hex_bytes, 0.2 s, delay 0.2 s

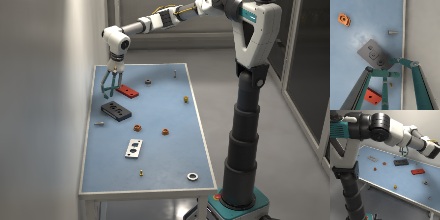R -247 1167 2041, -18 98 -2, -86 -15 49, 41, tips 0 42 172, 17 10 199, -17 10 200. Base. Camera 2113, 1 52 85, 100 -1 0

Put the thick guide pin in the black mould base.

8A77CD7C27AC81A72BB978008187D3800800800800800800800800800
